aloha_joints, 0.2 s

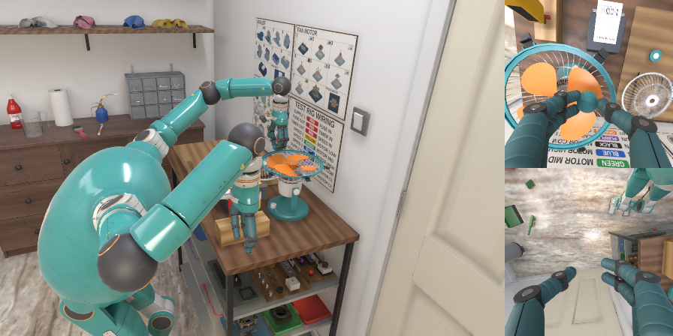R joints 141 103 -80 110 122 -115 -56, 361 -362 331, 1 0 -100, -17 99 -1, 36, tips 0 -27 145, 12 26 147, -12 26 146. L joints 138 71 -98 75 -64 100 141, 554 291 283, -1 1 -100, -34 94 1, 22, tips 0 20 145, 12 -19 146, -12 -21 146. Torso joints 413. Base. Camera 287 -989 821, 12 89 -44, 99 -12 3
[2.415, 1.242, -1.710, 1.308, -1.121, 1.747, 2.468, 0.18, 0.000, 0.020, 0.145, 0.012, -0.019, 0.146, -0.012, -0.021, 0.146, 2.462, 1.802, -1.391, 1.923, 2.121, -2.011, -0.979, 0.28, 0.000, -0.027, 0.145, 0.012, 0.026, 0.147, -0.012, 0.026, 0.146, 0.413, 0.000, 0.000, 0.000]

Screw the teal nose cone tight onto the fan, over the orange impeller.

[2.407, 1.095, -1.722, 1.117, -1.112, 1.752, 2.630, 0.06, 0.000, 0.007, 0.140, 0.012, -0.009, 0.143, -0.012, -0.011, 0.143, 2.463, 1.803, -1.391, 1.924, 2.122, -2.011, -0.979, 0.28, 0.000, -0.027, 0.145, 0.012, 0.025, 0.146, -0.012, 0.026, 0.146, 0.413, 0.000, 0.000, 0.000]
